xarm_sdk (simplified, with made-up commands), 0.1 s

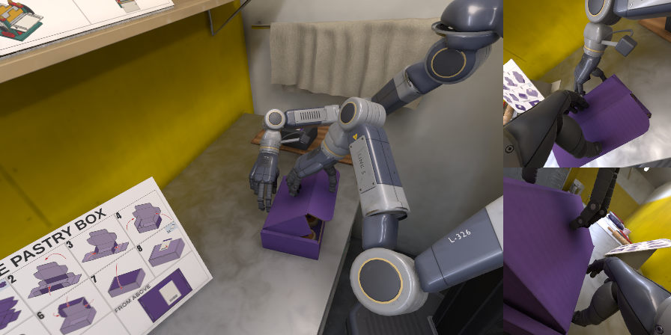R 531 -133 49, 4 17 -99, 23 96 17, 78, tips 15 0 124, 24 93 126, 7 93 125, -10 41 66, -21 39 59. L 404 -71 145, -11 3 -99, -97 24 11, 72, tips 15 -4 124, 21 -90 125, 4 -92 125, -13 -93 122, -28 -95 107. Base. Camera 459 470 640, 15 -78 -61, -99 -9 -12
right.set_servo_cartesian([531.2, -133.1, 48.6, 170.1, 0.0, 166.5])
right.set_gripper_position(692)
right.move_thumb(15.3, 0.2, 124.3)
right.move_index(23.9, 93.5, 125.7)
right.move_middle(6.6, 93.3, 125.0)
right.move_ring(-9.6, 40.6, 65.7)
right.move_little(-21.0, 38.8, 59.3)
left.set_servo_cartesian([404.0, -71.4, 145.4, 173.6, 0.0, -103.8])
left.set_gripper_position(639)
left.move_thumb(15.1, -4.0, 123.9)
left.move_index(21.3, -90.2, 124.9)
left.move_middle(4.2, -92.0, 124.9)
left.move_ring(-12.5, -92.9, 121.9)
left.move_little(-28.0, -94.5, 107.3)
base.move(0.0, 0.0, 0.0)

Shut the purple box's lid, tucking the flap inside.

right.set_servo_cartesian([531.6, -133.0, 48.8, 170.1, -0.1, 166.6])
right.set_gripper_position(695)
right.move_thumb(15.3, 0.0, 124.3)
right.move_index(23.8, 93.7, 125.7)
right.move_middle(6.6, 93.5, 125.0)
right.move_ring(-9.6, 40.7, 65.3)
right.move_little(-20.8, 38.9, 59.4)
left.set_servo_cartesian([407.2, -72.0, 141.8, 176.5, -0.1, -103.8])
left.set_gripper_position(571)
left.move_thumb(15.1, -8.0, 123.9)
left.move_index(21.3, -88.2, 124.9)
left.move_middle(4.2, -92.0, 125.9)
left.move_ring(-12.5, -84.9, 121.9)
left.move_little(-27.0, -86.5, 109.3)
